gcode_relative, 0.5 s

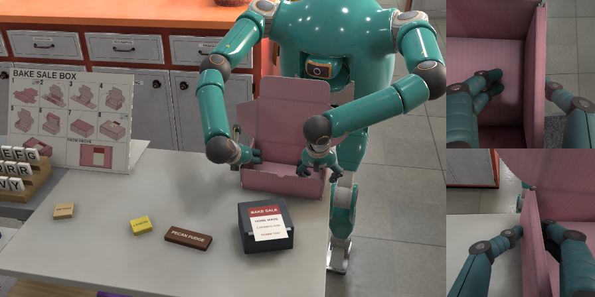R 474 -139 797, -79 1 -62, -11 98 16, 7, tips 0 -3 144, 12 20 146, -12 22 146. L 480 80 786, -41 -2 -91, -10 99 2, 51, tips 0 35 146, 12 -33 147, -12 -32 146. Base. Camera 1543 290 1600, -75 -36 -55, -40 91 -5

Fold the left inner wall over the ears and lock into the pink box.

T1 G91 G1 X-3.5 Y1.1 Z-8.5 A-11.2 B2.6 C0.1 S0.0
T1 M100 (thumb) 0.0 -2.1 1.0
T1 M100 (index) 0.0 1.9 1.2
T1 M100 (middle) 0.0 -2.2 -0.5
T2 G91 G1 X0.0 Y0.0 Z0.0 A0.0 B0.0 C0.0 S56.0
T2 M100 (middle) 0.0 -2.2 -0.7
